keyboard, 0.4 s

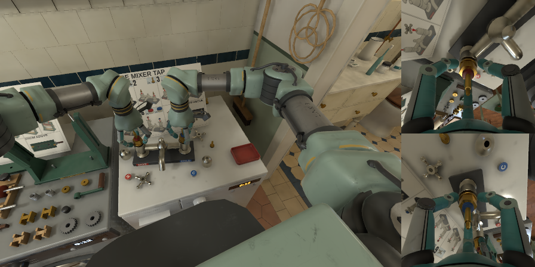R -68 512 432, 0 100 0, -61 0 -79, 42, tips 0 -29 147, 25 14 146, -25 15 147. L -247 512 415, 0 100 0, 98 0 -20, 42, tips 0 30 147, 25 -14 147, -25 -14 147. Base. Head -22 49. Camera 1483, 0 75 66, 100 0 0

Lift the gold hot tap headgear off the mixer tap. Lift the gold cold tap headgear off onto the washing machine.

R> q1 x12 thumb 0 7 0 index -4 -3 0 middle 7 -4 0 L> q1 x13 thumb 0 -8 0 index -6 3 1 middle 7 5 1
